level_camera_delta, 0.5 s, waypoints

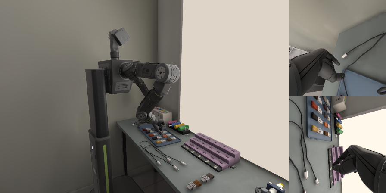R 108 413 872, 48 82 -31, 54 -1 84, 0, tips 13 33 104, 15 42 105, 6 37 58, -8 34 51, -18 34 46. L -41 482 1382, -2 98 -17, 97 -1 -22, 15, tips 12 -20 105, 13 -59 106, 5 -37 62, -8 -34 55, -18 -32 50. Base. Camera 574, 0 19 98, 100 2 0

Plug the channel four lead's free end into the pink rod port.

R500500500t501503499i500497499m500500500r500500501l500500500 L412544525500518501500t500500500i500501500m500500500r500500499l500500500 B500500500
